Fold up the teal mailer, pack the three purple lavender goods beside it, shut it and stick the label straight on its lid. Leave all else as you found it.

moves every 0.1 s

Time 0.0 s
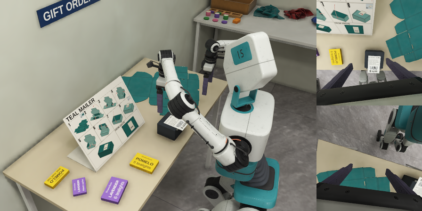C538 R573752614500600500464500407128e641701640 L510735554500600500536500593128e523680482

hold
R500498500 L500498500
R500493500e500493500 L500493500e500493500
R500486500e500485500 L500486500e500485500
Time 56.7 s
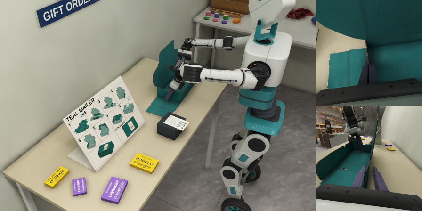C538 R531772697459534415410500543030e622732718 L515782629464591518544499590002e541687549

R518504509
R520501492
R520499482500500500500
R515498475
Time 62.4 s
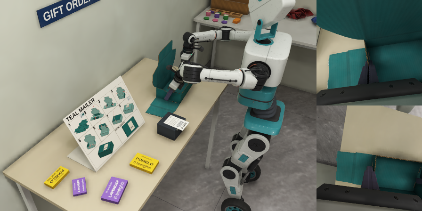C538 R550772683500600499458499409000e615716719 L514782628463591517543500591002e541687549

R510494548
R509493548499500500500
R510492548498500501500
R512493547496500502500
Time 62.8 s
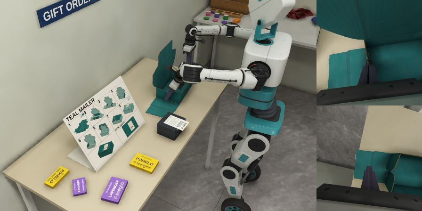C538 R554769704499600497458497409000e626713728 L514782628463591517543500590002e541687549

R513496544496500502500
R511512536497500501500
R508526526498500501500
R505521514499500500500
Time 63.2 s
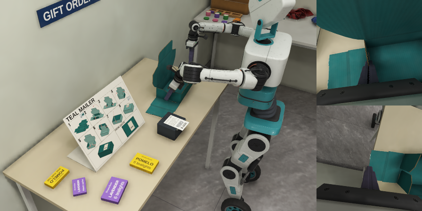C538 R559771718497600492459492409000e636714734 L514782628463591517543500590002e541687549

R501508505
R499501501
hold
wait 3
R500500500
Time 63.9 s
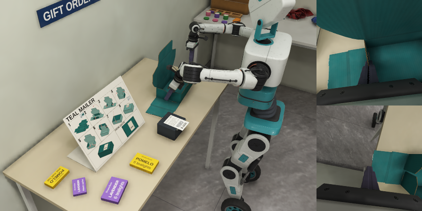C538 R560775721497600492459491409000e636715734 L514782628463591517543500590002e541687549

hold
R500500500
hold
hold
R499510501497500501500 L503507499505500494500
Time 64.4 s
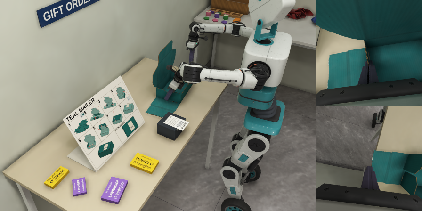C538 R560775720497600492459491409000e637715734 L514782628463592517543500590002e541687549

R498520500493500503500 L503506499512501491500
R496519492487500506500 L503506499512501491500
R493511485483500508500 L503506499507500493500
R491503483484501507500 L503506500503500495500
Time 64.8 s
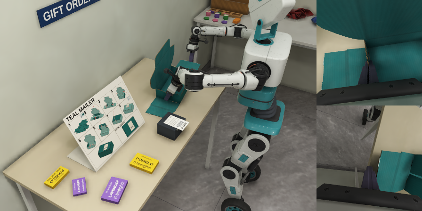C538 R558782716488595472460469413000e641720735 L514782628470590532542482589002e542690539

R491496482487501506500
R491484481488500506500
R490476478489499505500
R488482476493500503500
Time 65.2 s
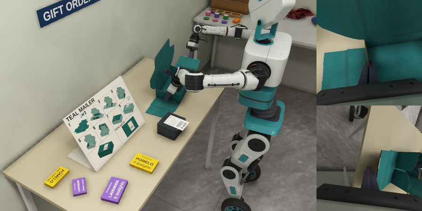C538 R554774708480588457463452420000e643721735 L514782628471590533542481589002e542690538

R487492473497500501500 L504506500499501497500
R488504473498500500500
R489510477 L504507500498501497500
R492502483499500501500 L504507500496501498500
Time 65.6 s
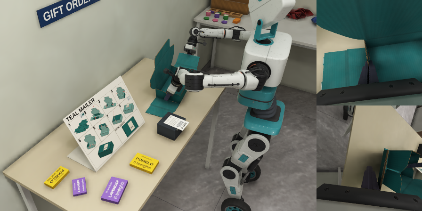C538 R549775697479586454463450422000e638723732 L514782628470590532542482589002e542690538

R494490488499500501512 L503507500494501499500
R495487491498500501500 L504507500493501500500
R496490492496500502530 L504507500492500500500
R496494492495500502500 L503507500491500500500
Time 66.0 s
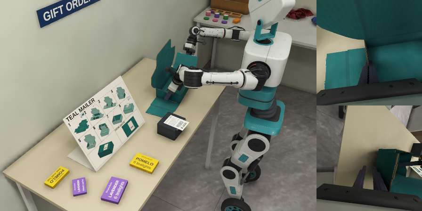C538 R547771693477584450465445424030e637723732 L514782628467591525542491590002e541689543

R496498492495500502520 L503507500491501500500
R494500491494500503500 L503507499493501500500
R494498490494500503507 L503507498493500500500
R497491494495500502500
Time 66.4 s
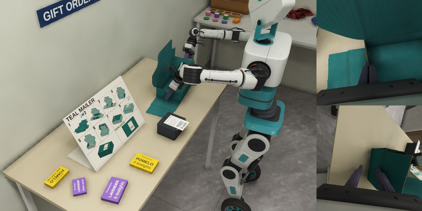C538 R546770689474579444467438429052e637725731 L515782629464592519543498590002e541688548

R498484496495500502500
R495485491496500502500
R492490482496500502503
R490494478
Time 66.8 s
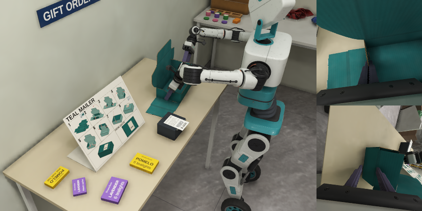C538 R544765686472575440468434432053e637725731 L514782628465592520543497590002e541688548

R489496475
R489497473499499500500
R490499473502498499500 L504507502
R492503477512498494500
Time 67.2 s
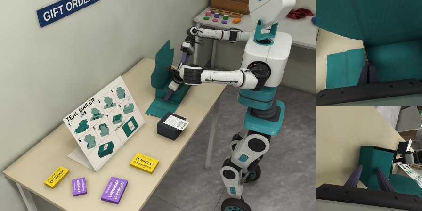C538 R540763679473576441468435431054e632725728 L514782627465592519543497590003e541688547

R495508487522499489504
R497512495526500488500
R499514499525500489500
R500516500523500490500
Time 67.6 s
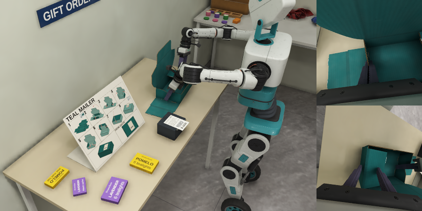C538 R539767675488596474460472413058e617716721 L514782627464592517542500591002e541688549

R500518501521500491492
R500518503517500492500
R501517505513500494484
R502517506509500496500
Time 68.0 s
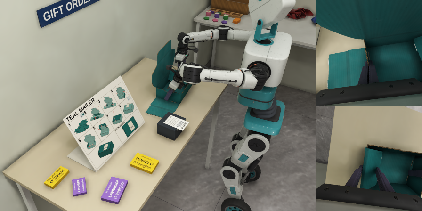C538 R539772675497600494459494409051e608712713 L514782628464592517542500591002e540687549

R502517506506501497487
R501516503
R501515502501500499490
R501512503500500500471
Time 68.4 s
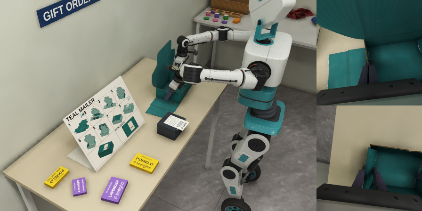C538 R540777678500600500458500409029e607713711 L514782628464592517542500591002e540688549

R500510501
R499509497
R500509499
R501509500
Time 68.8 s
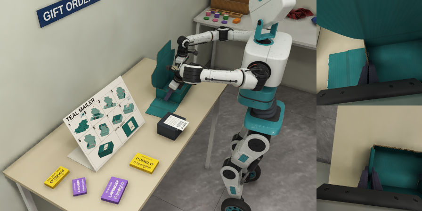C538 R541778679500600500458500409010e608714712 L514782627464592517542500591002e540688549

R501508501499500500496
R501507501499500500495
hold
R501507501500500499500
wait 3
R499501501500500500500 L499501501500500500500
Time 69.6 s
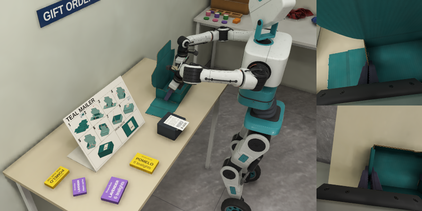C538 R541778679500600500458500409009e608714713 L514782627464592517542500591002e541688549

hold
hold
hold
hold
R501506499500500500507
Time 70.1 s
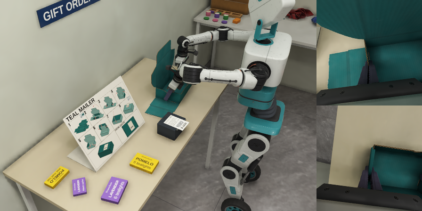C538 R541778680500600500458500409009e608714713 L514782628464592517542500591002e541687549

R501510498
R501514498
R501518498
R501521498
